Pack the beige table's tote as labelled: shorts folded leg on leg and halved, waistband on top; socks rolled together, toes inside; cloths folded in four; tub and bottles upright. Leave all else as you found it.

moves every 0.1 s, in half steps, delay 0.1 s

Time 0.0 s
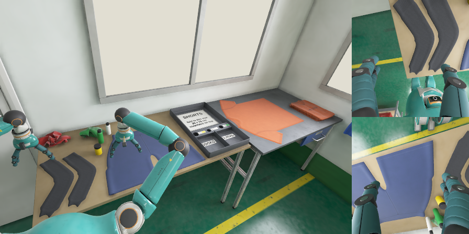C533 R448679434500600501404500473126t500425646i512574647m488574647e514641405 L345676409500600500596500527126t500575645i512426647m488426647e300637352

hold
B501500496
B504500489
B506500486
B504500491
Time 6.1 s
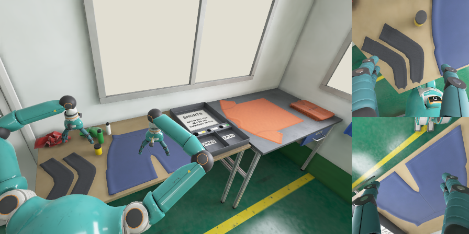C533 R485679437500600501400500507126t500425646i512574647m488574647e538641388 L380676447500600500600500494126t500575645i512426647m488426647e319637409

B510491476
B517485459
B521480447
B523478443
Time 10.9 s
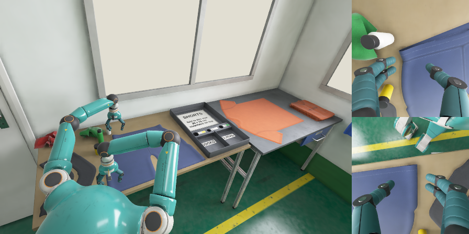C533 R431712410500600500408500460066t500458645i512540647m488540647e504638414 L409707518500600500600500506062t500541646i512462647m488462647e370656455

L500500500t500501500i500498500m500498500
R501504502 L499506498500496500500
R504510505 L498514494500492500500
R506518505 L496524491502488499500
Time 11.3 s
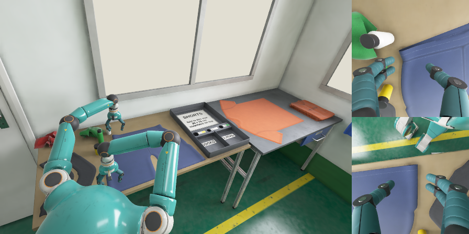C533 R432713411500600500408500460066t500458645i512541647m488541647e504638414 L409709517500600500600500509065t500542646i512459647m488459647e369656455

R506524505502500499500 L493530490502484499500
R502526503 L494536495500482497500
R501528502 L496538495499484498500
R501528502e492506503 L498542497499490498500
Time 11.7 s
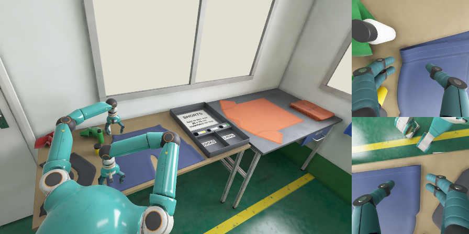C533 R433720412501600501408501460066t500458645i512541647m488541647e504641416 L408717516502600500597498523065t500542646i512459647m488459647e364658454

R500526500e492504503 L500542500
R500520500e494510505 L500534500
R500512500 L500522500
R500506500
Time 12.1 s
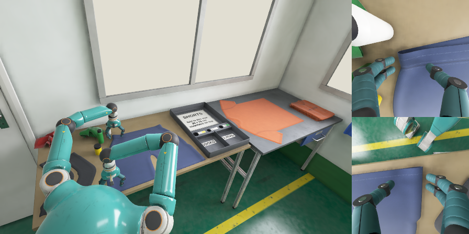C533 R433724412501600501409501460066t500458645i512541647m488541647e503642417 L408724516502600500597498523065t500542646i512459647m488459647e364661455

L500500500
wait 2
L500502500
R500502500 L500504500
R500504500 L500506500
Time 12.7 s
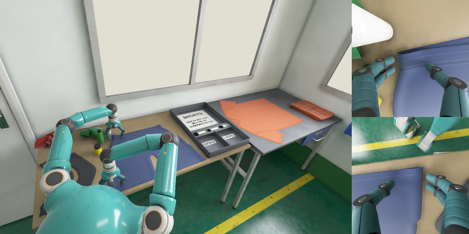C533 R432724412501600501409501460066t500458645i512541647m488541647e503643417 L408724516502600500597498523065t500542646i512459647m488459647e364661455

R500506500 L500506500
R500506500 L500506500
R502506499 L500506500
R502504499 L500506500
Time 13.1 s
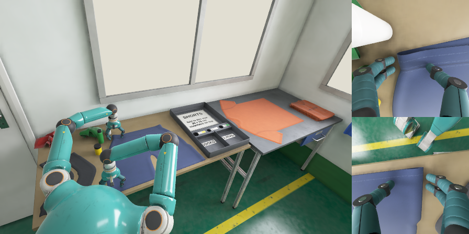C533 R432725412501600501409501460066t500458645i512541647m488541647e503643417 L408725516502600500597498523065t500542646i512459647m488459647e363662455

R500504500 L500506500
R500506500
L500508500t500501500
R501504502
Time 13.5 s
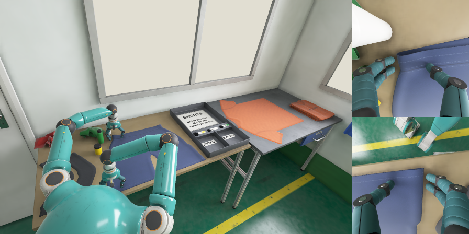C533 R433726411501600501409501460066t500458645i512541647m488541646e502644417 L408725516502600501597498523065t500542646i512459646m488459646e363662455

R501506502 L500506500
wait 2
Rt500502500i500498500m500498500 Lt500498500i500502500m500502500
R502504503t500508500i500494500m500494500 L503506500500498503500t500493499i500506500m500506500
R504504502497502500500t500515498i500489499m500489499 Lt500486498i500511499m500511499
R505504504t500524495i500482497m500482497 L504506502498500504500t500477495i500517497m500517497
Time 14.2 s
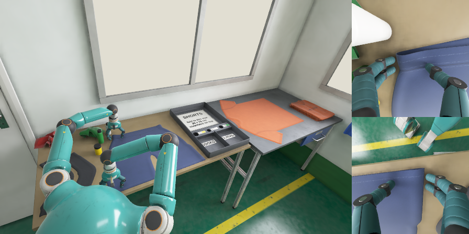C533 R433726412501600500408501460057t500462645i512536646m488537646e503644417 L409725516501600501597499524056t500537645i512464646m488464646e364662455

R504504502498500501500t500521495i500484497m500483497 L503506500t500477495i500518497m500518497
Rt500521495i500483497m500483497 L501506502t500478495i500517497m500517497
R503502500t500512498m500488499 L501504502t500487497i500513498m500512498
R504502502t500504501i500494500m500494500 L503504500t500495500i500506500m500507500
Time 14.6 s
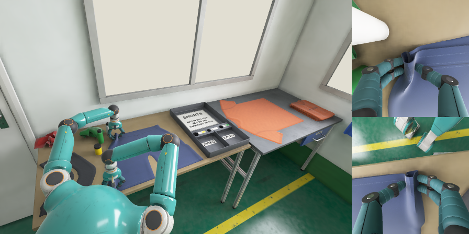C533 R434727412501600500408500460014t500487640i512518643m488518643e504645418 L409726516500600500597500524014t500513640i512483643m488482643e366662456

R504504502t500498502i500499501m500499501 Lt500500502i500502501m500502501
R504504502t500493503i500504502m500504502 L504502502t500507503i500496502m500496502
R504504502t500490504i500506503m500506503 L504504502t500510505i500494503m500494503
R504504502t500490505i500506503m500507503 L506506501t500511505i500493503m500493503
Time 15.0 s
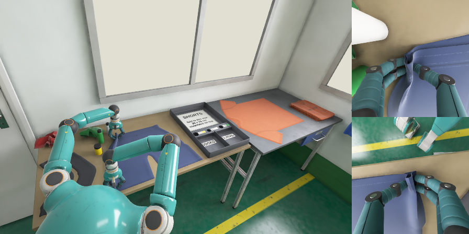C533 R435727412500600500408500460016t500485642i512518645m488517644e505645418 L410726516500600500597500524015t500515642i512483645m488482645e367663456

R507506502t500495503i500502502m500503502 L506508501t500505503i500497501m500498501
Rt500501501i500498500m500498500 L504508502t500500501i500502500m500502500
R505508504t500509497i500491497m500491497 L504508502t500492498i500508498m500508498
R507506502t500517493i500484495m500484495 L504508502t500485494i500515495m500514495
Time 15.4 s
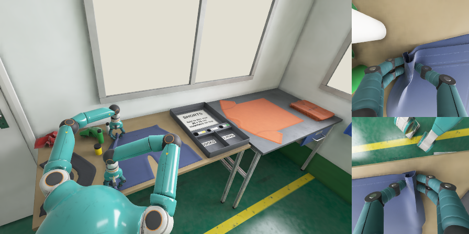C533 R435726413500600500408500460016t500485643i512518645m488518645e506645417 L411726516500600500597500524016t500515643i512482646m488482646e368663456

R505504504t500518492i500483494m500484494 L504508502t500482492i500517494m500517494
R504502502t500514494m500487496 L503504500t500485493i500514495m500514495
R504502502t500511496i500489497m500489497 L503502500i500512496
R504504502 L504504502m500513496
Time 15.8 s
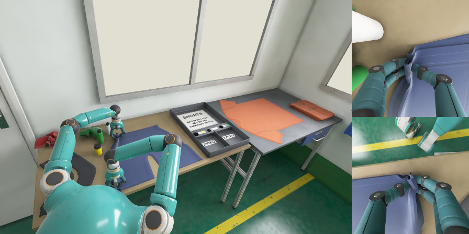C533 R436727413500600500408500460000t500494640i512509643m488509643e507645417 L412726517500600500597500524002t500508641i512489644m488488644e368663456

R504504502t500511495i500489496m500489496 L504506502t500487494i500513495
R504504502t500512494i500488495m500488495 L506506501m500513495
R504506502t500513494i500487495 Lt500486494
Rm500488495 Lm500514495
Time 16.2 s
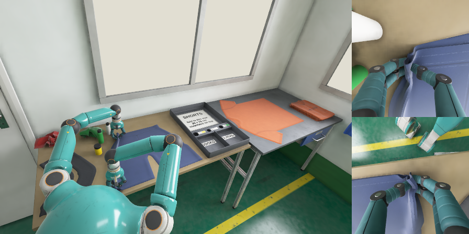C533 R437727413500600500408500460000t500495640i512509644m488509644e507645417 L412726517500600500597500524002t500508641i512489644m488488644e369663457

Li500514495
Rm500487495 Lt500486493
R503504500t500513493 Lm500515494
Ri500486494 L503506500t500485493i500515494
hold
Rt500514493m500487494
Lt500485492
Lm500516493
R501506502
R501500502m500486494 L501504502
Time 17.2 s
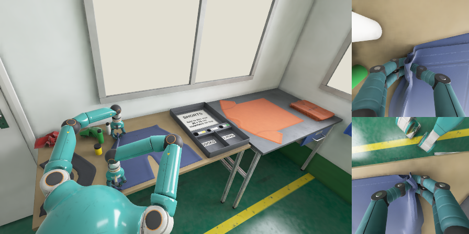C533 R437727413500600500408500460000t500495641i512509645m488509644e508645417 L413726517500600500597500524002t500507642i512488645m488488645e369663457

R504490502 L504498502500498500500
R505476504 L505490504
R508462504501498502500i500486494 L505480504500498500500i500516493
R511456505t500514492 L508474504499496498500
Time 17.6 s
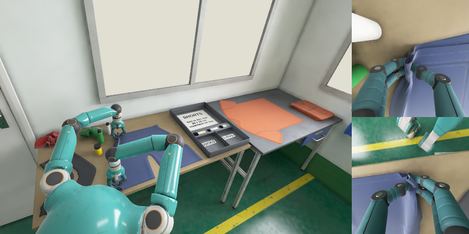C533 R438722414500600500409500460000t500495641i512509644m488508644e510643416 L413724517499600500597501525002t500507642i512489645m488488645e370662457

R512454506500498500500i500486494 L511474505t500484492
R514456509e521478485 L510476507500496500500
R515456511500498500500e523478483 L513476508
R521458512t500515492e524484485 L513476508500496500500
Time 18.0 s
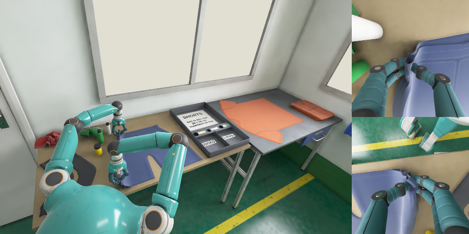C533 R442710416500600500409500458000t500495641i512509645m488508644e515639413 L416718519500600499596500528002t500507642i512489645m488488645e374661457

R524460512e527488486 L514478509
R525462514e527490486 L517480510500496500500
R526464516500498500500i500485494m500486494e527490486 L517482510
R526466516 L517482510503496500500
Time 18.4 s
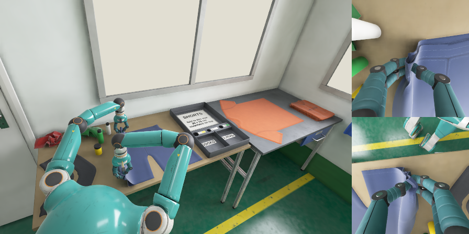C533 R448702419500600500410500457000t500495642i512509645m488508645e521636409 L420713521500600499595500530002t500507642i512489645m488488645e380660457

R529468516 L518484511
R530470518i500485493 L518484511500496500500
R531470519m500486493 L520484510502496499500
R534472520500498500500t500516491 L520484510504496499500
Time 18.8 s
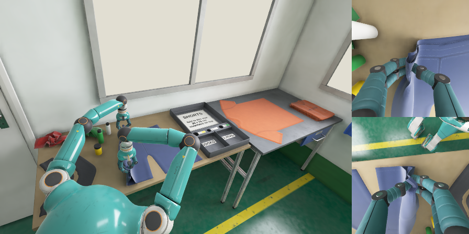C533 R455695423500600500410500457000t500495642i512508645m488507645e527636406 L424710523501600501594499533002t500507642i512489645m488488645e387659458

R534474520 L519484509506496498500
R534476520 L519486509506496498500
R534478520 L520486510506496498500
R537480520499498498500e523496483 L523488511506496498500
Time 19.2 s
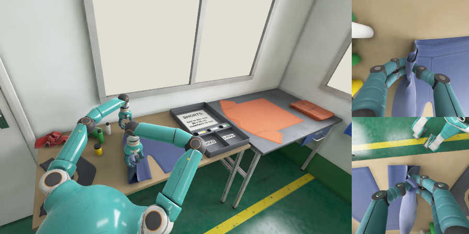C533 R462690427499600500410500456000t500495642i512508645m488507645e533636403 L428707525502600505593497536002t500507642i512489645m488488645e391658457

R538480522 L523488511504496499500
R531484519 L519490509504496499500
R522490513 L512492506504496499500m500516493
R512496506 L505496504
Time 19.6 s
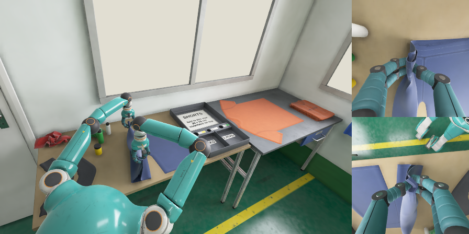C533 R469687431500600499410500456000t500495642i512508645m488507645e536636401 L432705527503600508592495538002t500507642i512489645m488488645e396658457

hold
R501500502
hold
R500500500
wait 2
R500500500501500502500
hold
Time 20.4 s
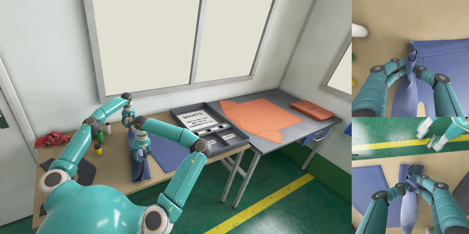C533 R469687431500600500410500456000t500495642i512508645m488507645e537636401 L432704527503600508592494539002t500507642i512489645m488488645e397658457

hold
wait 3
B500499501
B502496502
B505491504
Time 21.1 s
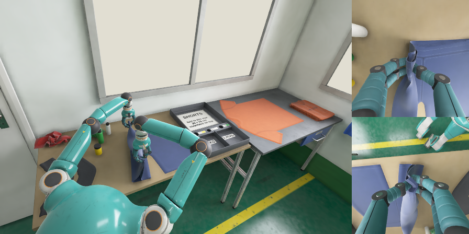C533 R470687431500600500411500455000t500495642i512508645m488507645e538636401 L432704527503600508592494539002t500507642i512489645m488488645e397658457

R503500500 B508486506
B510481508
L503500500 B512478510
B514475512
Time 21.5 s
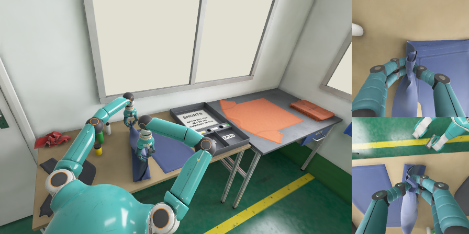C533 R476687434500600500412500453000t500495642i512508645m488507645e545636405 L437704529502600508591494541002t500507642i512489645m488488645e403658457

B516471513
B518469514
B519467515
B519465516
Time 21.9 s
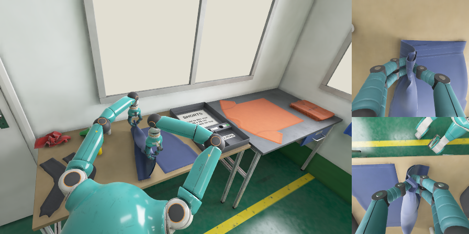C533 R487687439500600500414500450000t500495642i512508645m488507645e557636413 L444704532502600508589494545002t500507642i512489645m488488645e413658459

B520464517
B520464517
Li500516493 B520464516
B520465516
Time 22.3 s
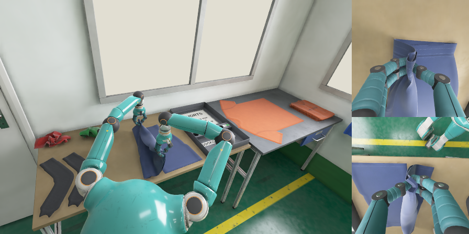C533 R501687446500600500417500445000t500495642i512508645m488507645e571636423 L453704537502600509586494550002t500507643i512489645m488488645e425658462

B520466516
Lt500483491m500516493 B518468515
B516470514
B515473512
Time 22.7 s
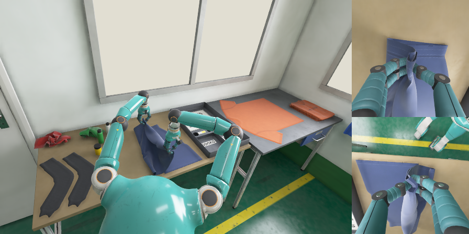C533 R512687453500600500419500441000t500495642i512508645m488507645e583636433 L459704541501600509584494554001t500507643i512489645m488489645e435658465

B513476511
B511480509
B509484507
B507488505
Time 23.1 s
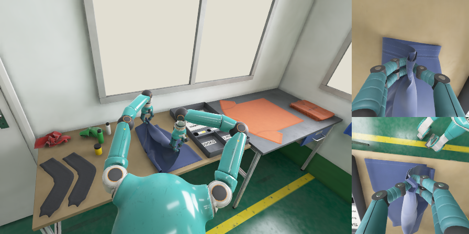C533 R519687457499600500421499439000t500495642i512508645m488507645e590636440 L463704544501600509583495556001t500507643i512489645m488489645e442658467

B504492504
hold
hold
hold
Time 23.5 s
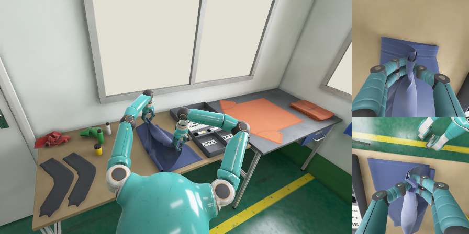C533 R519687457499600500421500438000t500495642i512508645m488507645e592636441 L464704544501600509582494557001t500507643i512489645m488489645e443658468

hold
hold
hold
hold
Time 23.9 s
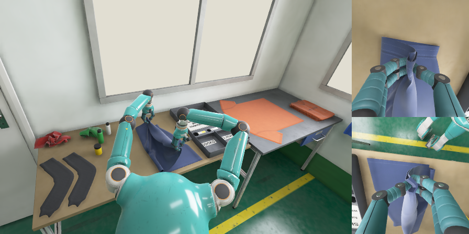C533 R519687457500600500421500438000t500495642i512508645m488507645e592636441 L464704544501600509582494557001t500507643i512489645m488489645e443658468

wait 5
R499500498 L499500498
R499500496 L498500494 B502500500
R499500491 L497500492 B504500499
R497500490 L496500491 B505500499
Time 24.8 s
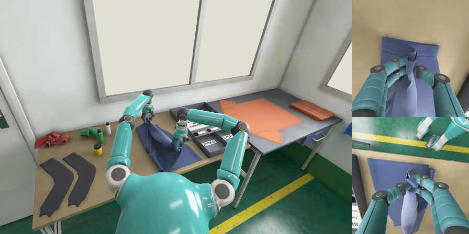C533 R519687457500600500421500439000t500495642i512508645m488507645e592636442 L463704543501600509582494557001t500507643i512489645m488489645e441657468

R496500488 L495500486 B507499499
R493498483 L491498481 B509499499
R494500482 L493500480 B510499499
R495500479500498500500 L492502479500498500500 B511498499
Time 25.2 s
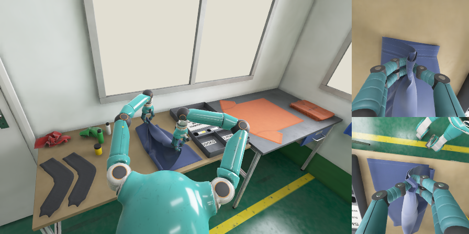C533 R519687457500600500421500439000t500495642i512508645m488507645e593635445 L463704543501600509583495556001t500507643i512489645m488489645e434655470

R492500476 L489500475 B512498498
R493500473 L490498473 B513498498
R492500471 L489498471 B514498498
R492500471 L488500469 B515498498
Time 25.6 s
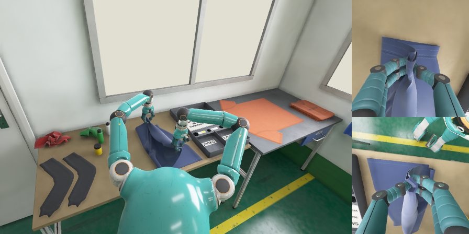C533 R519687457499600500421500439000t500495642i512508645m488507645e594634450 L463704543500600509582495556001t500507643i512489645m488489645e427653473

R490500470e492486493 L489500468499498498500 B515498498
R490498470498498501500 L489500468 B515498498
R491500467 L488500467 B516498498
R489500468 L486500468 B516498498
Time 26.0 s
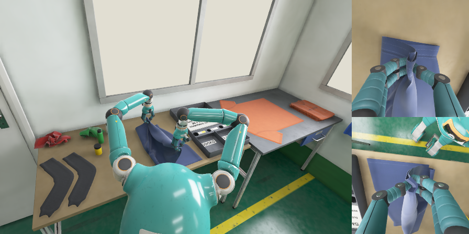C533 R519687457499600500421499438000t500495642i512508645m488507645e594632455 L464704543501600509582494557001t500507643i512489645m488489645e421652477

R490500470 L488500469 B516498498
R492498469500498500500 L488498467 B516498498
R493500470 L489498468500498500500 B515498498
R493500473 L489500471 B514498498
